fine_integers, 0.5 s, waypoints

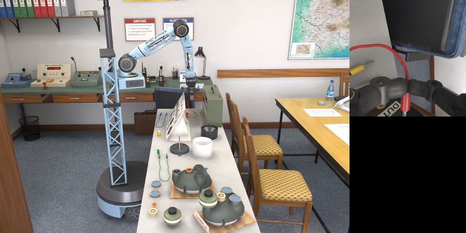R 665 159 156, 28 63 -72, 35 63 69, 0, tips 0 -12 158, 30 94 176, 0 8 161, -30 95 176. Camera -158 -2461 1024, 22 90 -36, 97 -24 -2
66493,15904,15590,6652,27178,11055,0,0,-1198,15845,3034,9447,17632,0,836,16054,-3034,9484,17590

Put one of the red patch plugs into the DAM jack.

69195,15550,15430,6643,27168,11052,0,0,512,14636,3034,9448,17629,0,-1840,14076,-3034,9529,17578
